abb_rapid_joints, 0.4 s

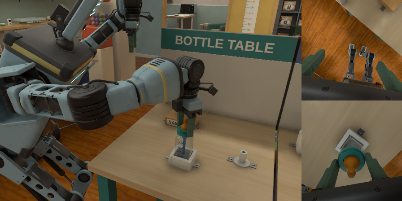R joints 132 36 -89 76 -84 98 -165, 613 -245 136, 1 1 -100, 43 -90 0, 55. L joints 162 43 -87 108 129 -108 72, 387 193 319, 0 0 -100, 0 -100 0, 110. Torso joints 333. Base. Camera 530 -936 540, -4 91 -40, 100 5 1
T_ROB_R: MoveAbsJ [132.0,35.5,-89.0,75.6,-84.1,97.7,-164.6], vmax, fine, tool0;
T_ROB_R: g_MoveTo 55.3;
T_ROB_L: MoveAbsJ [162.1,43.4,-87.4,108.5,128.6,-107.6,72.2], vmax, fine, tool0;
T_ROB_L: g_MoveTo 110.0;
Set_torso [333.4];
Set_base [0.0,0.0,0.0];

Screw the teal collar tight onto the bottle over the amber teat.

T_ROB_R: MoveAbsJ [132.9,35.5,-90.0,75.7,-83.5,97.4,-147.2], vmax, fine, tool0;
T_ROB_R: g_MoveTo 50.3;
T_ROB_L: MoveAbsJ [162.3,43.3,-87.3,108.3,128.8,-107.8,72.2], vmax, fine, tool0;
Set_torso [331.7];
